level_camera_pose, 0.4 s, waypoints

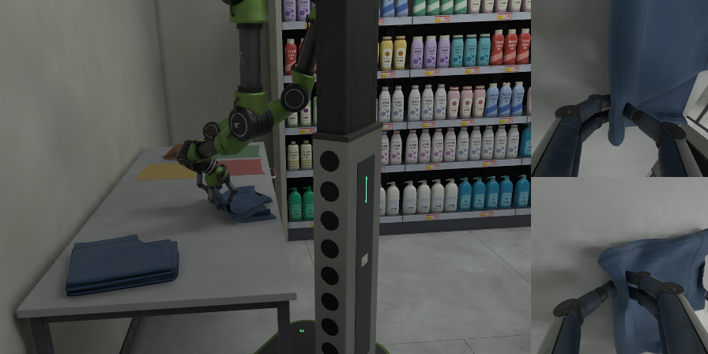R -235 597 1778, 19 98 7, 92 -20 33, 4, tips 0 -9 142, 12 11 144, -12 12 144. L -171 599 1603, 18 98 6, 93 -19 32, 4, tips 0 10 142, 12 -11 144, -12 -11 144. Base. Camera 1452, -1 30 95, 100 4 0
R441649694519598507592480533004t500500500i500500500m500500500 L457650651518598506593481532004t500500500i500500500m500500500 B500500500

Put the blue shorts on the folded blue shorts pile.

R453611709501600500594499535000t500520489i500484493m500484493 L469611665493600497594508534000t500479489i500518493m500517493
